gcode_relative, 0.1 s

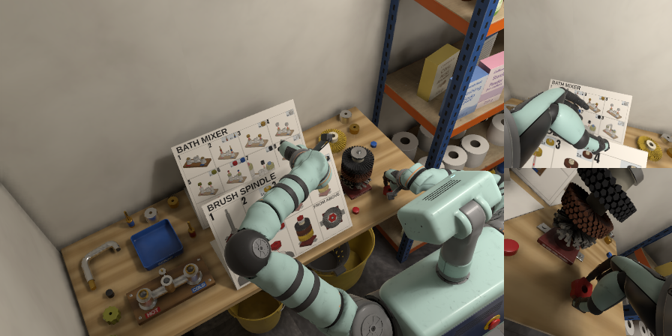R 442 -208 34, 0 1 -100, 97 -22 -1, 20, tips 13 17 104, 12 61 105, 5 38 53. L 533 83 349, 42 -60 -68, -82 -57 0, 41, tips 12 -3 105, 13 -76 106, 5 -36 63. Base. Camera -192 533 1347, 57 -24 -78, -49 -87 -9

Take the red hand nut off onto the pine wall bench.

T1 G91 G1 X-0.3 Y0.1 Z-3.1 A0.0 B0.1 C-0.2 S4.3
T2 G91 G1 X0.0 Y0.0 Z0.0 A0.0 B0.0 C0.0 S41.4
